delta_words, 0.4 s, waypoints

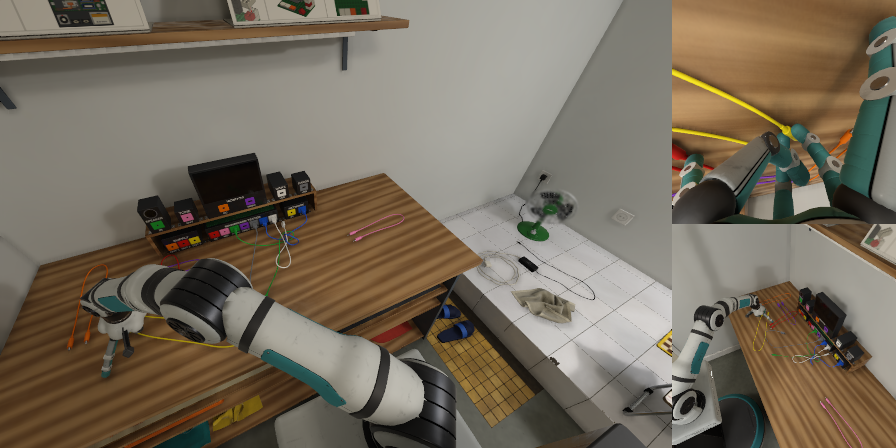R -611 771 359, -33 94 12, -88 -35 33, 25, tips 0 28 100, 112 -36 129, 11 13 149, -11 13 149, -111 -36 129. Base. Camera 783, 0 68 73, 100 0 0

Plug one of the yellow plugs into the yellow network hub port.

R right 1 down 1 near 1 tipaway 0 close 16t500500500i500500500m489496495r508497497l500500500 B500500500
